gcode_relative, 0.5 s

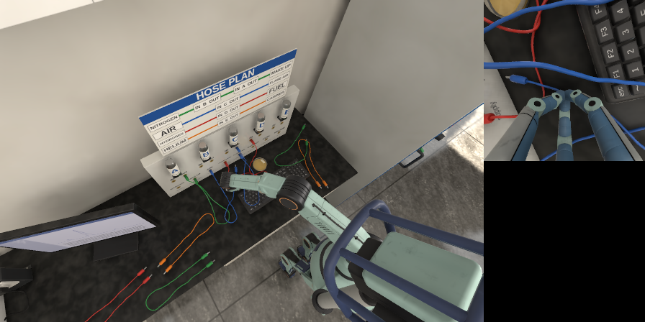R 575 225 25, 20 -26 -95, -59 74 -32, 0, tips 0 -5 149, 6 3 149, -5 4 148. Base. Camera 164 454 1216, 39 -26 -89, -53 -85 1

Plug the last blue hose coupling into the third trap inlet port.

G91 G1 X-12.6 Y9.5 Z12.5
M100 (thumb) 0.0 -18.7 9.2
M100 (index) 19.1 11.6 12.5
M100 (middle) -18.1 10.7 12.0
